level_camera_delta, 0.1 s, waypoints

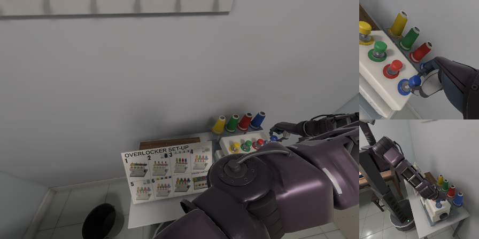R 465 486 345, 0 100 0, -36 0 93, 14, tips 13 20 104, 13 56 105, 6 37 56, -9 35 49, -18 34 45. Base. Head -45 46. Camera 752, 0 72 69, 100 0 0

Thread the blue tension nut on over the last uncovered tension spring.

R502503501500500500486t501505499i501495499m500500500r500500500l500500500 B500500500 E501500
